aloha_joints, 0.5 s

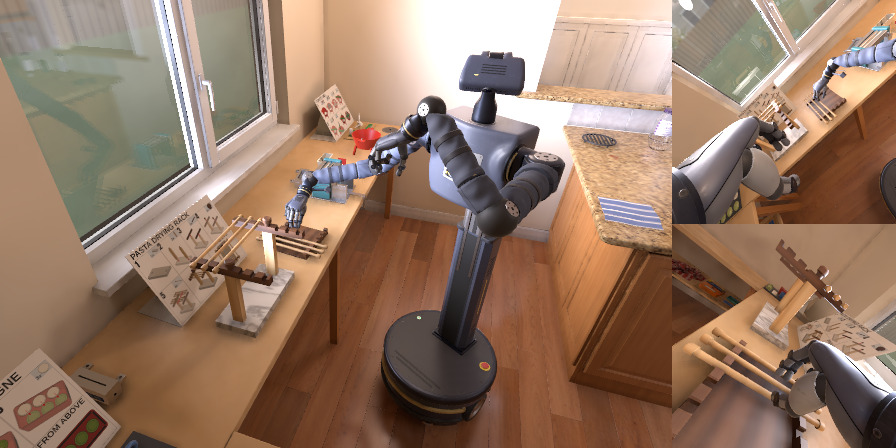R joints -15 41 31 69 102 -61 -83, 399 -561 78, 32 15 -94, 85 40 35, 22, tips 15 28 125, 24 65 126, 7 65 126, -10 40 66, -21 39 59. L joints 90 12 -52 109 85 -93 25, 393 -71 533, 0 0 -100, -36 93 0, 45, tips 15 -17 124, 24 -77 125, 6 -77 125, -10 -40 66, -21 -39 59. Torso joints 809. Base. Camera 1200 636 1059, -54 -63 -56, -76 65 0
[1.571, 0.213, -0.903, 1.894, 1.486, -1.628, 0.444, 0.47, 0.015, -0.017, 0.124, 0.024, -0.077, 0.125, 0.006, -0.077, 0.125, -0.010, -0.040, 0.066, -0.021, -0.039, 0.059, -0.268, 0.720, 0.536, 1.200, 1.781, -1.073, -1.455, 0.23, 0.015, 0.028, 0.125, 0.024, 0.065, 0.126, 0.007, 0.065, 0.126, -0.010, 0.040, 0.066, -0.021, 0.039, 0.059, 0.809, 0.000, 0.000, 0.000]

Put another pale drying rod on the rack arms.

[1.571, 0.213, -0.903, 1.893, 1.487, -1.628, 0.444, 0.47, 0.015, -0.016, 0.124, 0.024, -0.077, 0.126, 0.006, -0.077, 0.125, -0.010, -0.040, 0.066, -0.021, -0.039, 0.059, -0.242, 0.712, 0.518, 1.166, 1.772, -1.069, -1.477, 0.23, 0.015, 0.028, 0.125, 0.024, 0.066, 0.126, 0.007, 0.065, 0.126, -0.010, 0.040, 0.066, -0.021, 0.039, 0.059, 0.809, 0.000, 0.000, 0.000]
